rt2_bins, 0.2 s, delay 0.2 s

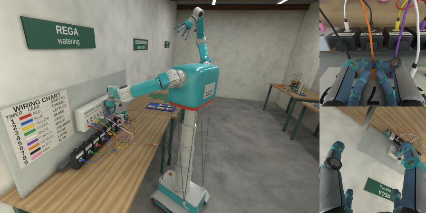R 288 -182 874, 57 28 -77, -26 95 15, 126, tips 0 -73 123, 72 0 123, 0 72 123, -72 0 123. L 544 428 208, 16 6 -99, -92 37 -13, 10, tips 0 10 120, 9 0 120, 0 -13 122, -16 0 122. Base. Camera -548 1145 777, 57 -74 -36, -78 -63 5

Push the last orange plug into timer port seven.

0 128 128 128 128 128 128 0 128 128 128 128 128 128 128 128 128 128 128 128 128 128 128 128 128 128 154 128 129 128 127 128 128 128 129 128 124 128 128 128 128 128
